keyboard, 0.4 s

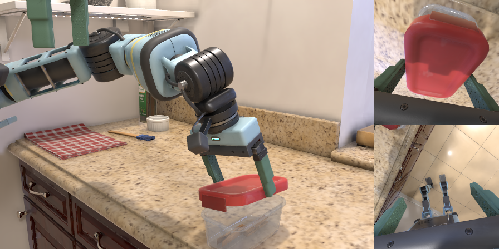R -149 -3 447, 0 100 0, -4 0 -100, 110. L 96 249 582, 34 93 11, -71 17 69, 97. Camera 347, 0 23 97, 100 0 0

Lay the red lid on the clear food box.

L> a1 f13 s5 q1 x3
